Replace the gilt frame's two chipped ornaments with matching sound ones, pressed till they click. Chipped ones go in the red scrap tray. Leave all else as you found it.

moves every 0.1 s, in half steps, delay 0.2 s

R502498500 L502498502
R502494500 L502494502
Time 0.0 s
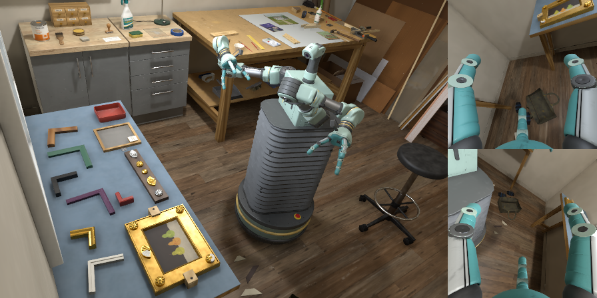C538 R535702662542548423413495450142t500418647i571541647m429541647e531727748 L627699505456546423414503551142t500582647i571459647m429459647e587658566

R502486500e500488498 L502486500e494494501
R503474503e500476500 L502472500e494482501
R503458503e500462500 L504458501e494466499
R503446503e500450500 L503446503e494456501
R502434500e498438498 L503434503e493448503
R502430500e497434495 L502430502e493446505
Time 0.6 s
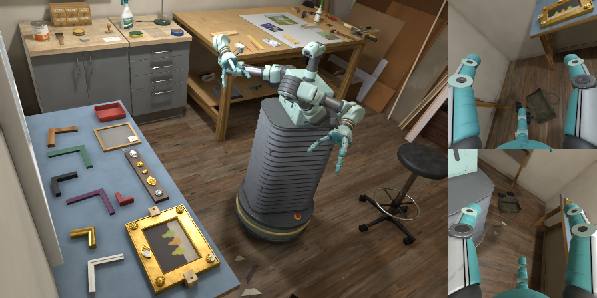C538 R535698662542548423414495450142t500418647i571541647m429541647e531723748 L627696505456546423414503551142t500582647i571459647m429459647e587655566

R502434500e498438498 L502434500e493448505
R502442502e500446498 L502442500e493452503
R502446502e500448500 L502446500e494454501
R502444502e500448498 L502444502e494452501
R504442501e500444498 L502442502e494450501
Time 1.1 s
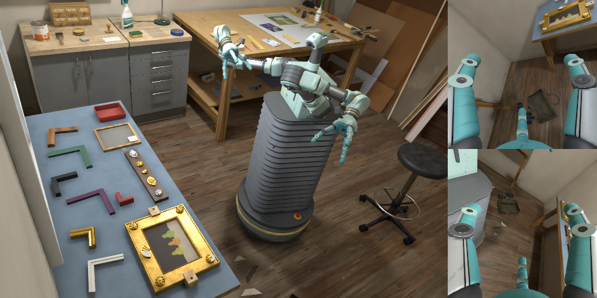C538 R535686662542548423414495450142t500418647i571541647m429541647e531711747 L627683505456546423414503551142t500582647i571459647m429459647e587643567

R504440501e500444498 L503440503e494448501
R504442501e500444500 L503440503e494450501
R502446502e500446500 L504444501e494452499
R502444502e500446500 L502444500e494452501
R502444502e500446500 L502446500e494452501
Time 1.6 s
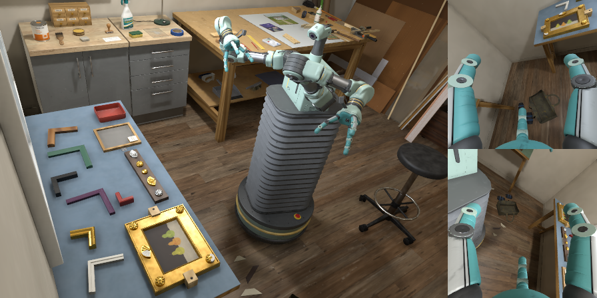C538 R535674662542548423414495450142t500418647i571541647m429541647e531700747 L627672506456546423414503551142t500582647i571459647m429459647e587632567

R504444501e500446498 L502444502e492452500
R504442501e500446498 L503442503e492450500
R504442501e500444498 L503440503e492450500
R502444500e500446500 L503444503e494450499
R502452502e502452502 L502454502e493452496
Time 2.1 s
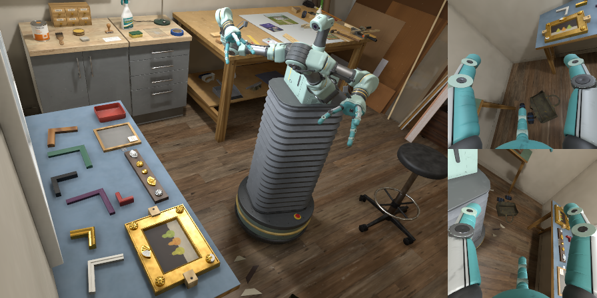C538 R535663662542548423414495450142t500418647i571541647m429541647e531688747 L627661505456546423414503551142t500582647i571459647m429459647e587621567

R502466502e502466502 L502466500e493464496
Le493482496
hold
hold
hold
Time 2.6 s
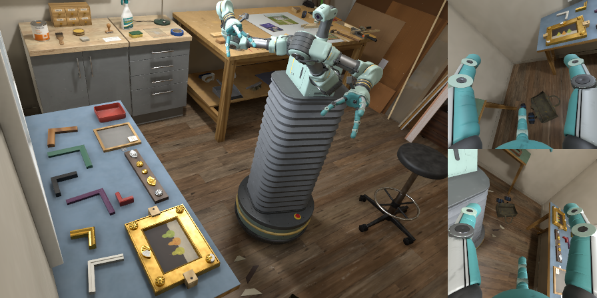C538 R535655662542548423414495450142t500418647i571541647m429541647e531680748 L627652505456546423414503551142t500582647i571459647m429459647e587611566

hold
hold
L503496503 B501500501
B504500504
B509500509
B514501514
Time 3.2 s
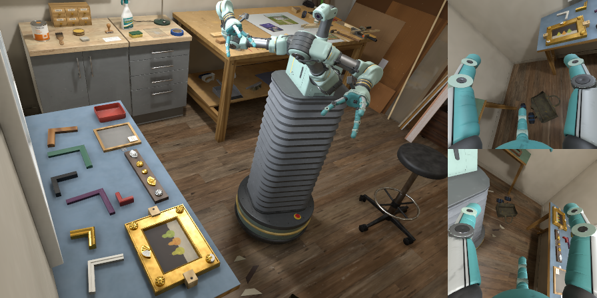C538 R535655662542548423414495450142t500418647i571541647m429541647e531680748 L627652505456546423414503551142t500582647i571459647m429459647e587611566

B519501519
B523501524
B527501528
R504496501 B531502532
B535502536
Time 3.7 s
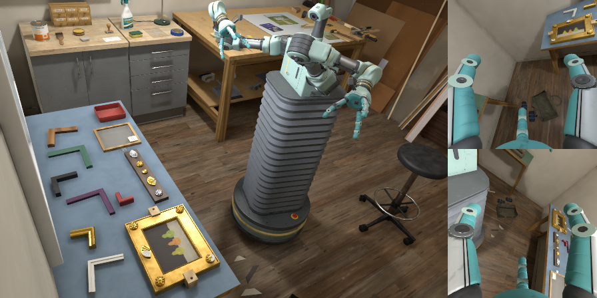C538 R527655652547548426417495444142t500418647i571541647m429541647e520680739 L629652502461546421411503546142t500582647i571459647m429459647e585611561

B539503540
B542503543
B545503546
B548503549
B551504552
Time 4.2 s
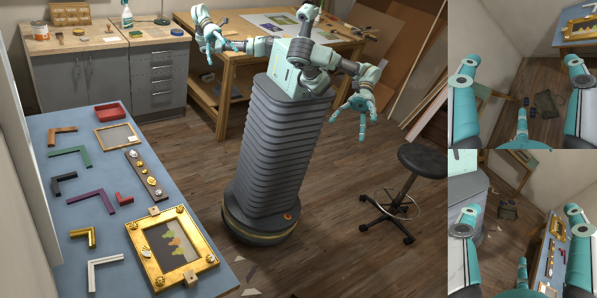C538 R512655631557548433426495433142t500418647i571541647m429541647e493679716 L634652496472546416406503533142t500582647i571459647m429459647e583611548

B553504554
B555504556
B557505558
B558505560
B559505560
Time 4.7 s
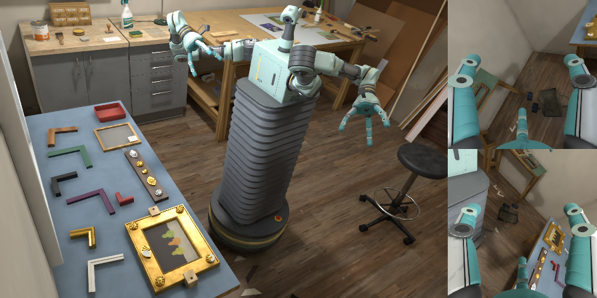C538 R496655597569548445440495420142t500418647i571541647m429541647e462679679 L641652489489546412401503514142t500582647i571459647m429459647e581611531

B560507562
B560508562
B559507562
B558506561
B557505560
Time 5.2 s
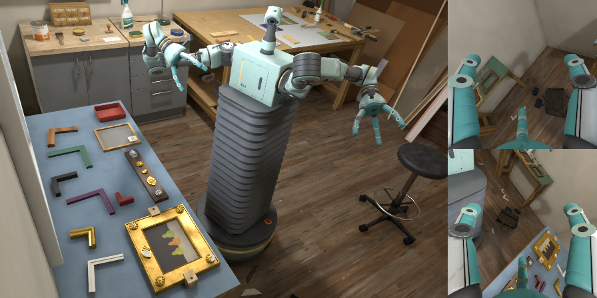C538 R485654559579548461459494409142t500418647i571541647m429541647e435679626 L651651485509546411400503492142t500582647i571459647m429459647e584614508

B554504557
B553503554
B551502552
B549502550
B546502548
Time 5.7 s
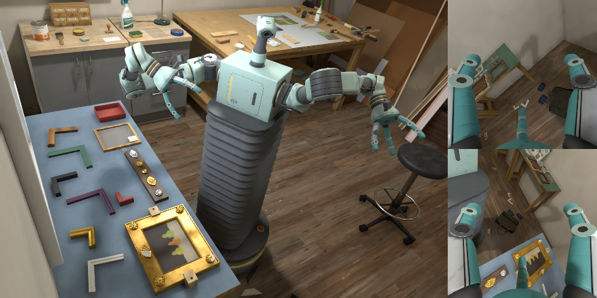C538 R486655515585548479479495402142t500418647i571541647m429541647e421679575 L664653477527547416404503471142t500582647i571459647m429459647e592610491

B544503545
B542503542
B538503538
B534502534
B529501530
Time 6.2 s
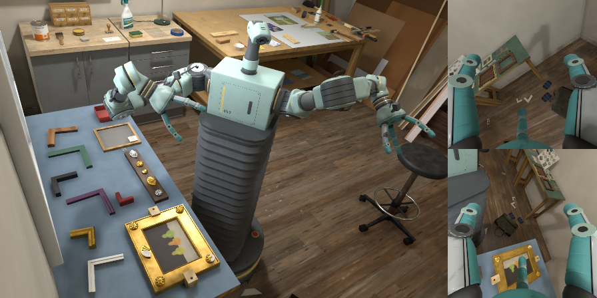C538 R491655483587548494495495400142t500418647i571541647m429541647e417679531 L672652476541547421410503456142t500582647i571459647m429459647e599611477

B525501526
B521501522
B517501517
B512500512
B507500507
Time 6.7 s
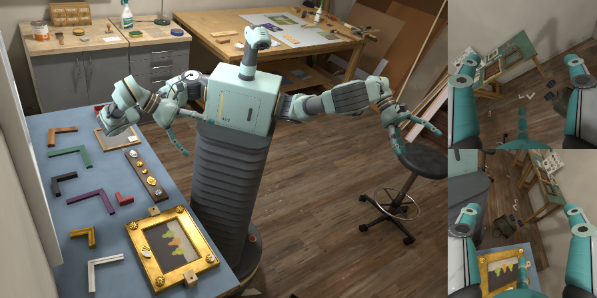C538 R497654467588548502505495400142t500418647i571541647m429541647e418679504 L678652477548546426415503447142t500582647i571459647m429459647e606610470

hold
hold
hold
hold
hold
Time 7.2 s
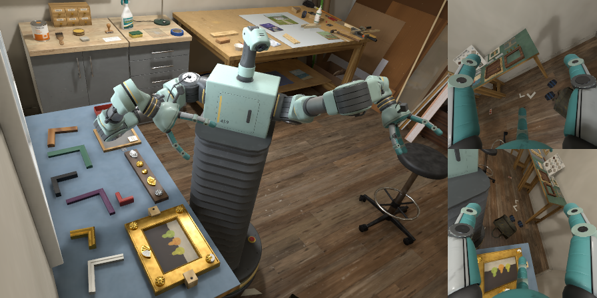C538 R497654464588548504507494400142t500418647i571541647m429541647e419679498 L678652478550546427416503445142t500582647i571459647m429459647e608610470

hold
hold
hold
hold
hold
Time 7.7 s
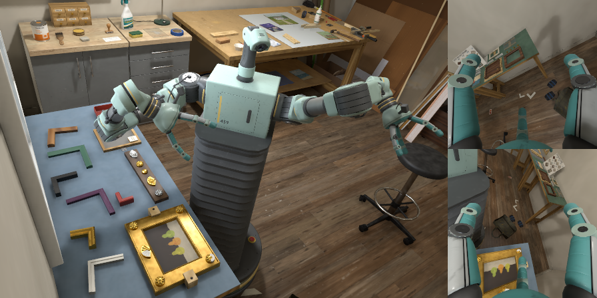C538 R498655463588548504507495400142t500418647i571541647m429541647e420679497 L678652477550546427416503446142t500582647i571459647m429459647e608610469

hold
hold
hold
hold
hold
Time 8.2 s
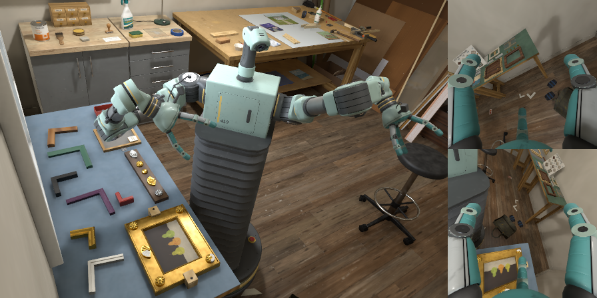C538 R498654463588548504507495400142t500418647i571541647m429541647e419679497 L678652477550546427416503445142t500582647i571459647m429459647e609610469

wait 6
R507510497503504503500t500505500i496498500m504498500
R508526491509508508500t500512500i490494500m510494500
R513550478517518516500i490494500m510494500
R517570467523526525500t500509499i491495499m509495499
R521588458527536536500t500506500i491495500m509495500
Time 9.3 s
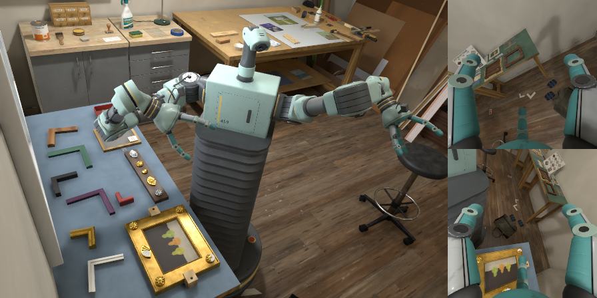C538 R498656463587549503505497400137t500424647i566538647m434538647e419680497 L678652477550546427416503445142t500582647i571459647m429459647e608610469

R524598454525542544500t500506500i490494500m510495500
R526602454522548552500t500506500i490494500m510494500
R526600454517552555500t500507500i490494500m510494500
R526598454513556556500t500507500i490494500m510494500e534474466
R526600454509558553500t500508500i490494500m510494500
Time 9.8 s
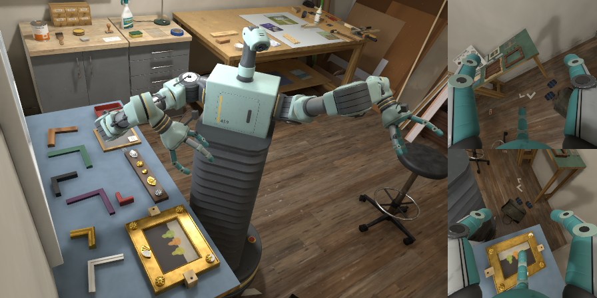C538 R501674454572569494480512403105t500436647i551529647m449530647e421678496 L678652477550546427416503445142t500582647i571459647m429459647e608610469

R527606451510560547500t500508500i490494496m510494496
R528614447514562542500t500509500i490494491m510494491
R527620440519566535500t500509500i489494487m511494488
R529626439522568529500t500511496i496498494m504498494e582530452
R529630439528568524500t500512492i496498494m504498494e592540452
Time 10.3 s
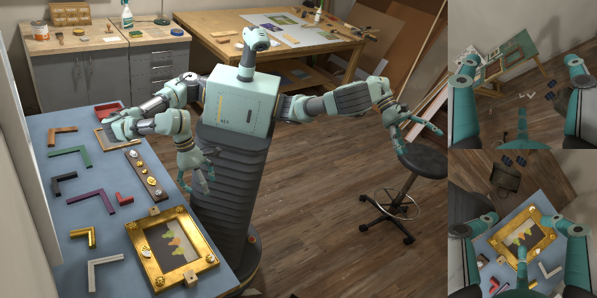C538 R505696443537591479440506420072t500448647i535520643m465520643e430673488 L679652477550546427416503445142t500582647i571459647m429459647e608610469

R529630439530568523500t500512489e602546454
R528630436530570521500t500511491i497498498m503498498e607538457
R528630436529570518500t500513496i487493493m512493493e610532462
R525622442526564514500t500499500i500500499m500500499
R521608447520558510500t500498498i502501500m499501500
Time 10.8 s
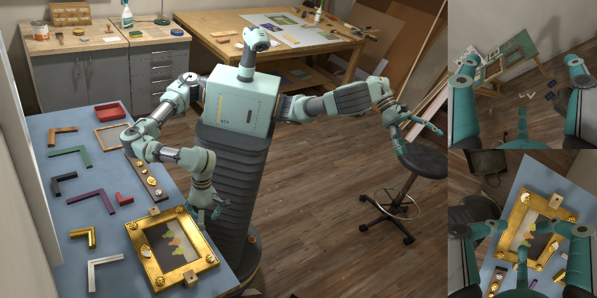C538 R510723430511599487409504458049t500467636i528516633m472516633e448680478 L678652477550546427416503445142t500582647i571459647m429459647e608610469

R517584461513544507500t500496498m494503502e585526483
R514558474507532506500i503502501e563514491
R509532488503518503500t500500499
R505514495
hold
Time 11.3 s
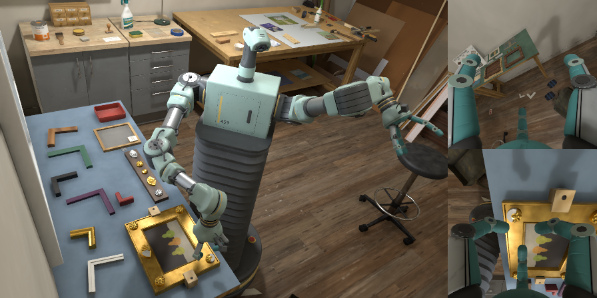C538 R513744420500600500400500496046t500468633i527515632m473515632e467685474 L679652477550546427416503446142t500582647i571459647m429459647e608610469

hold
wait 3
R503496505
R505496505
hold
hold
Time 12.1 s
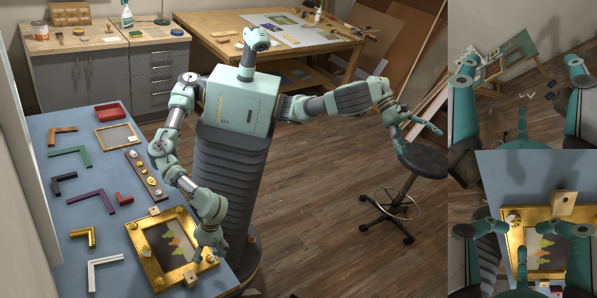C538 R514746419500600501400500499047t500468633i527516632m473516632e469685473 L679652477550546427416503445142t500582647i571459647m429459647e608610469

hold
hold
R507500504
R513504505498500500500
R521516507
R525526507
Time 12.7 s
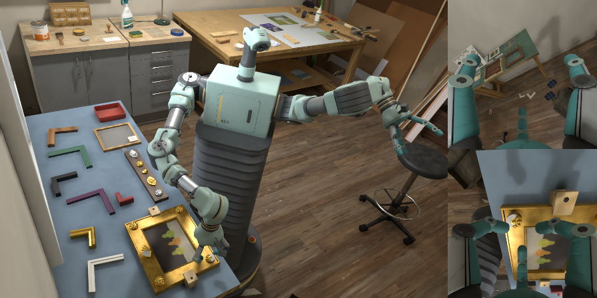C538 R514746419500600501400500499047t500468633i527516632m473516632e469685473 L678652477550546427416503445142t500582647i571459647m429459647e608610469

R521536507
R515540505
R509540504
R505534503
R503524503
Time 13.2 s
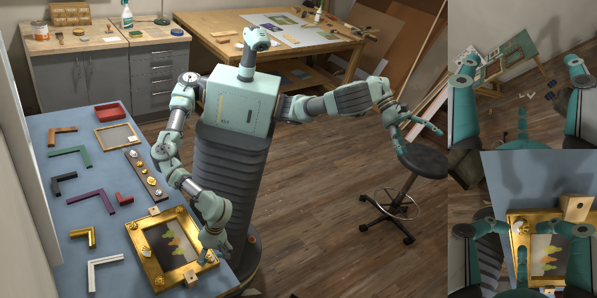C538 R518752420500600500400500499047t500468633i527516632m473516632e472689474 L679652477550546427416503445142t500582647i571459647m429459647e608610469

R503516503
hold
hold
hold
Rt500504500i496498500m504498500
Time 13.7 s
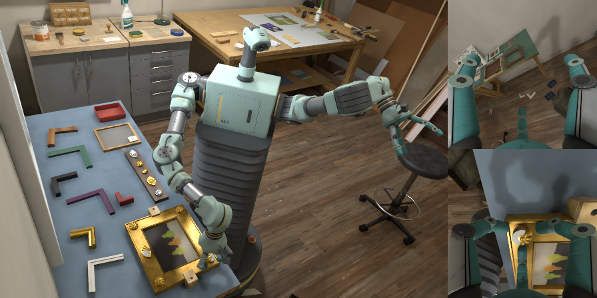C538 R518757420500600500400500499047t500468633i527516632m473516632e473692474 L678652477550546427416503445142t500582647i571459647m429459647e608610469

hold
Ri496498500
Rt500506500i496497500m504498500
R501500504m504498501
Ri497498501
Rt500503501i496498501m504498501
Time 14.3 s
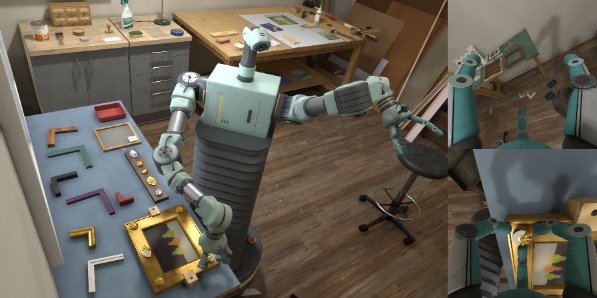C538 R518757420500600500400500499038t500473632i523514632m477514632e474692474 L679652477550546427416503445142t500582647i571459647m429459647e608610469

Ri496498500m504498500
Rt500498500i496498500m504497500
Rt500499500i499500500m501499500
Rt500507495i490494493m511494493
Rt500516490i480489484m520489484
Rt500521486i474485477m526485477
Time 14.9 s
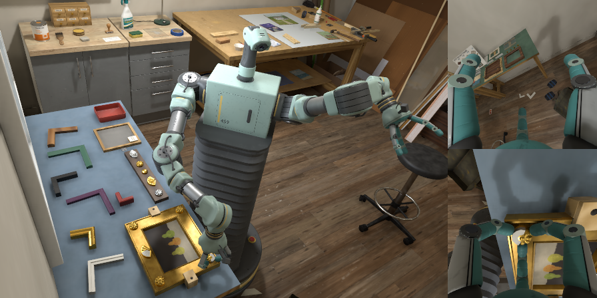C538 R518757420500600500400500499029t500476633i519511633m481511633e473692474 L678652477550546427416503445142t500582647i571459647m429459647e608610469

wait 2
R502498502t500519487
R502494502
R502490502
R502484502
R503478503
R503468503
R503466505
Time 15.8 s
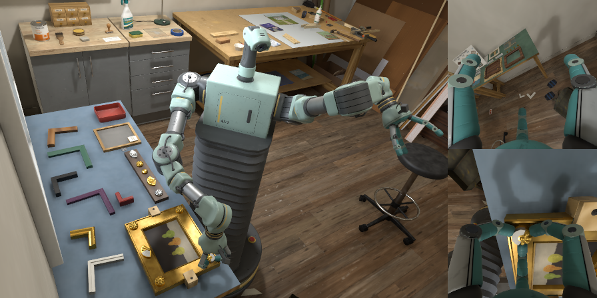C538 R518757420500600500400500499026t500478632i518510632m483510632e473692474 L678652477550546427416503445142t500582647i571459647m429459647e608610469

R502464502
R502466502
R502474502
hold
R502492502
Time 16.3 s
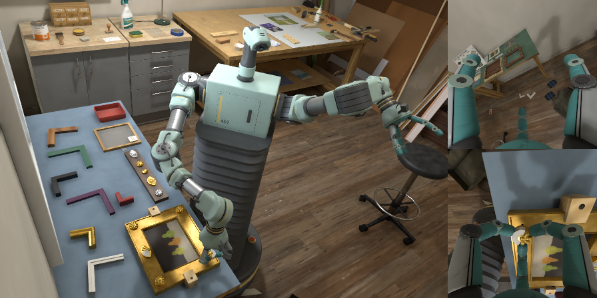C538 R518750420500600500400500499026t500478632i518510632m483510632e472687473 L678652477550546427416503445142t500582647i571459647m429459647e608610469

hold
hold
hold
R497492514492500498500i475487478m524486478
R489488524484500499500t500517489i477488481m523487481
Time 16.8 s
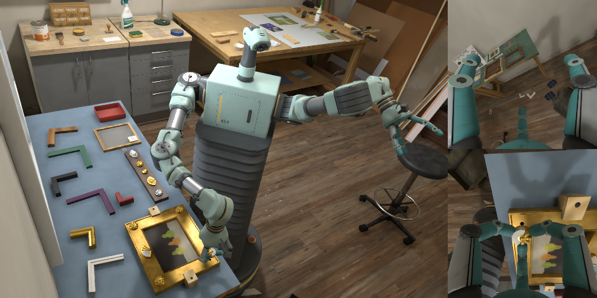C538 R518749420500600500400500500026t500478632i518510632m483510632e472686473 L678652477550546427416503445142t500582647i571459647m429459647e608610469

R474480544474500497500t500516489i478488482m521488482
R465474558466500495500t500515490i479489483m521489483e385508533
R458468571459500493500t500514491i480489485m520489485e368496541
R452464580451500492500m519490485e365482549
R456464581453498490500i481490485e379482552
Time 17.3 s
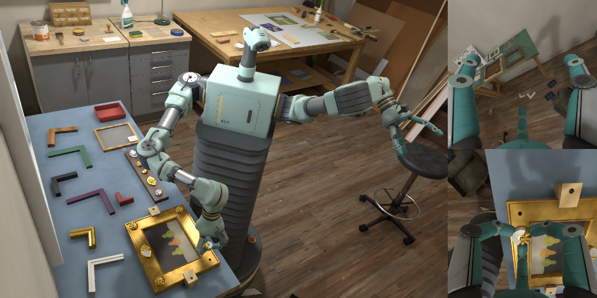C538 R514746426502599485400502499026t500478632i518510632m482510632e459688476 L678652477550546427416503446142t500582647i571459647m429459647e608609469

R467470569461498492500e406486545
R479480549475498493500i481490486e440498534
R492490527486500497500t500513492m518490486e472504518
R497494512
hold
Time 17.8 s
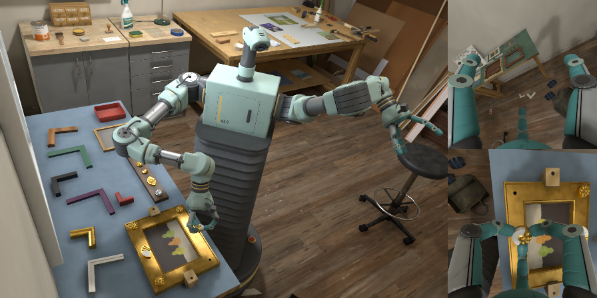C538 R506740438508590458400508497026t500478632i518510632m483510632e437685485 L678652478550546427416503445142t500582647i571459647m429459647e608610469

hold
hold
hold
hold
B498498500
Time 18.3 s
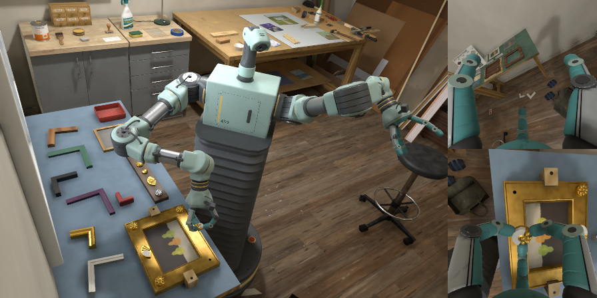C538 R506739439508590457400508498026t500478632i518510632m482510632e435685486 L679652477550546427416503445142t500582647i571459647m429459647e608610469

B489492499
B477482498
B464473498
B456467498
B453465497
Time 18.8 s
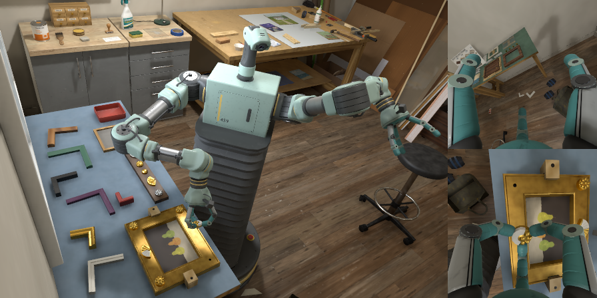C538 R504740444507590457400507498026t500478632i518510632m482510632e432685491 L677654481549547427416503446142t500582647i571459647m429459647e605610473

B456467496
B464473497
B475481498
B489492499
hold
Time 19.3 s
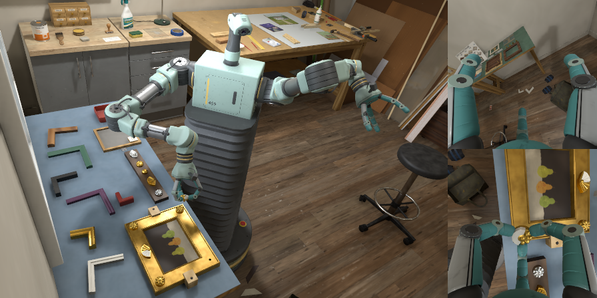C538 R489739472508589456400508499026t500478632i518510632m482510632e420685518 L662651508548546425415503447142t500582647i571459647m429459647e592611496

hold
hold
hold
hold
hold
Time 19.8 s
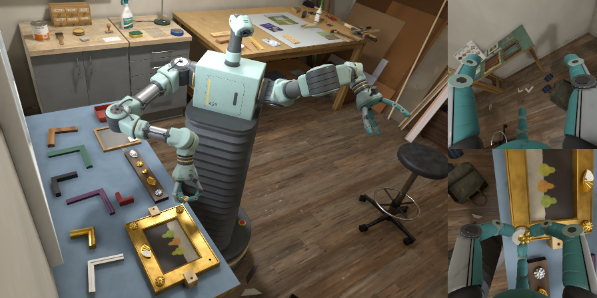C538 R490740470507590457400507499026t500478632i518510632m482510632e419685521 L663653505548547426415503447142t500582647i571459647m429459647e590611499

hold
hold
hold
hold
hold
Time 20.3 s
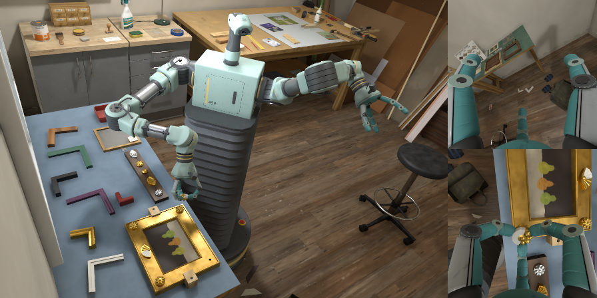C538 R489739472507590457400507499026t500478632i518510632m482510632e419685521 L663652507548546426415503447142t500582647i571459647m429459647e591611500

R499496506
R497496505
R489498512
R479498520500498502500
R457498540499494506500
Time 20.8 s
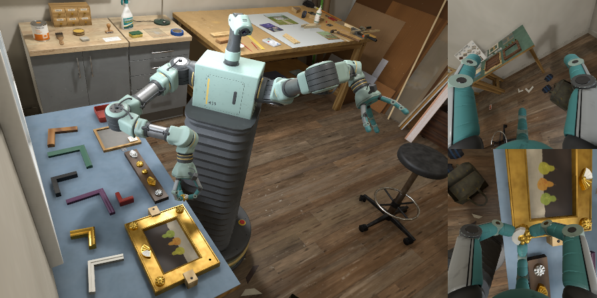C538 R489739472507590457400507499026t500478632i518510632m482510632e419685521 L663652508548546426415503447142t500582647i571459647m429459647e591610500

R434498560496490507500
R404496576497488514500
R384496584496488520500 L497496505
R366496580499488524500
R358498572500488527500
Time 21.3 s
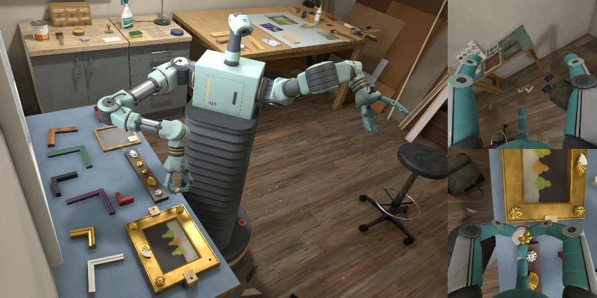C538 R477739481505589455400502494026t500478632i518510632m482510632e409683527 L663652507548546426415503447142t500582647i571459647m429459647e591610500

R352498562504488529500
R349498558506490530500
R349498558506492528500
R350498562509494526500
R353498567509494524500
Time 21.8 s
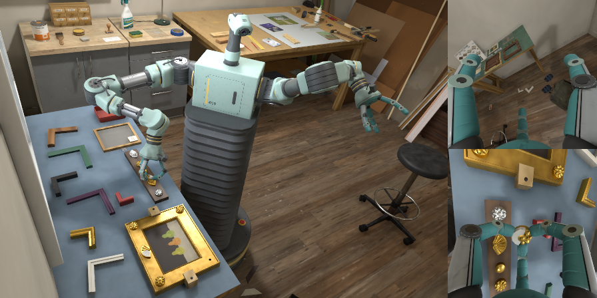C538 R447739495491589456402483486026t500478632i518510632m482510632e391676547 L663652507548546426415503447142t500582647i571459647m429459647e591611500

R357498574511494523500
R362498583513496523500
R366496590514496521500
R373498598516496520500
R377496605516496520500i481491486m519491485
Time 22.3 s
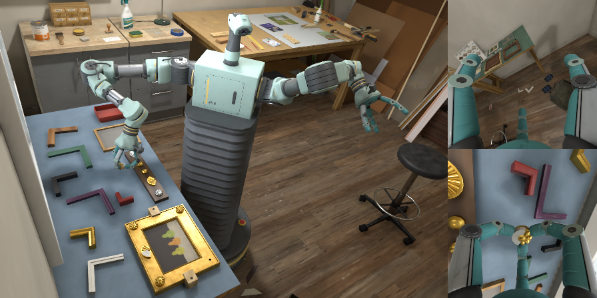C538 R417739509478590462407468480026t500478632i518510632m482510632e379671574 L662652507548546426415503447142t500582647i571459647m429459647e591611499

R386498613519496518500
R391498618519498518500
R400498624519498516500
R407496631519498514500
R415496637519496514500
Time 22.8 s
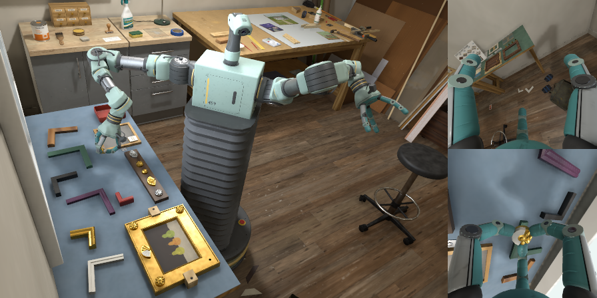C538 R392739531467590472413460473026t500478632i518510632m483510632e377669604 L662652507548546426415503447142t500582647i571459647m429459647e591611499

R422496643522496513500e547496637
R434498647522496513500e554494630
R442498649524496511500e560492623
R451498653525496509500e567484619
R461496655525496507500
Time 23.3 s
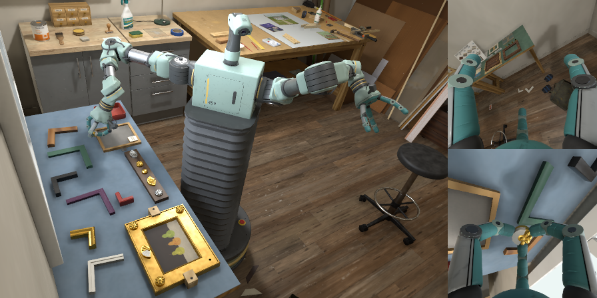C538 R375739559459590484417456465026t500478632i518510632m483510632e385668633 L662652507548546426415503447142t500582647i571459647m429459647e591611499

R470496659525496505500
R478496661526496503500e580454593
R488498661529494500500e582454585
R494500660529494496500e579450570
R501506660530492492500e569422551
